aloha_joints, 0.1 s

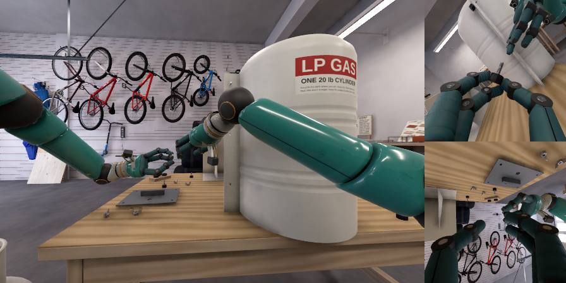R joints 92 16 -42 99 25 -65 -60, 586 215 811, 58 68 -45, -76 65 1, 32, tips 0 -24 145, 12 24 146, -12 24 146. L joints 101 76 -112 58 -130 -89 -88, 628 314 782, 32 -92 21, -61 -38 -69, 3, tips 0 16 145, 12 -15 146, -12 6 141. Torso joints 249. Base. Head 16 0. Camera 170 24 846, 96 27 0, 27 -96 0
[1.760, 1.328, -1.949, 1.008, -2.266, -1.551, -1.544, 0.02, 0.000, 0.016, 0.145, 0.012, -0.015, 0.146, -0.012, 0.006, 0.141, 1.613, 0.283, -0.737, 1.720, 0.438, -1.134, -1.044, 0.25, 0.000, -0.024, 0.145, 0.012, 0.024, 0.146, -0.012, 0.024, 0.146, 0.249, 0.000, 0.000, 0.000, 0.274, -0.001]

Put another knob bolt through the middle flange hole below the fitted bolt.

[1.760, 1.328, -1.948, 1.010, -2.265, -1.550, -1.544, 0.00, 0.000, 0.006, 0.141, 0.012, 0.001, 0.140, -0.012, 0.006, 0.141, 1.613, 0.281, -0.738, 1.723, 0.435, -1.136, -1.041, 0.25, 0.000, -0.024, 0.145, 0.012, 0.024, 0.146, -0.012, 0.024, 0.146, 0.249, 0.000, 0.000, 0.000, 0.274, -0.001]
